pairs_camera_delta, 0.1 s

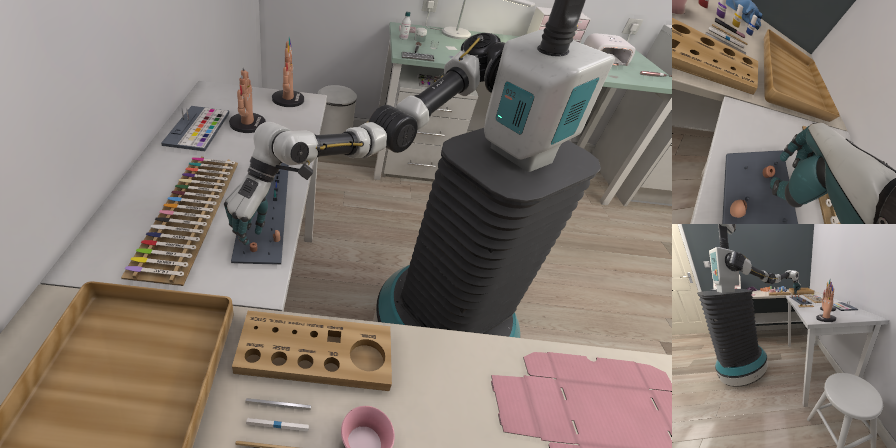R -194 25 971, -8 74 67, -54 53 -65, 15, tips 15 26 124, 15 68 125, 7 44 74, -10 40 66, -21 39 59. Base. Camera 1516, 8 -74 -66

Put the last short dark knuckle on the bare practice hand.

position x=+0 y=+12 z=+10 rotation rx=-0.3 ry=-0.2 rz=+0.2 grip=+1 thumb thumb_x=+0 thumb_y=+0 thumb_z=+0 index index_x=+0 index_y=+0 index_z=+0 middle middle_x=+0 middle_y=+0 middle_z=+1 ring ring_x=+0 ring_y=+0 ring_z=+0 little little_x=+1 little_y=+0 little_z=+0 | base forward=+0 left=+0 turn_left=+0.0
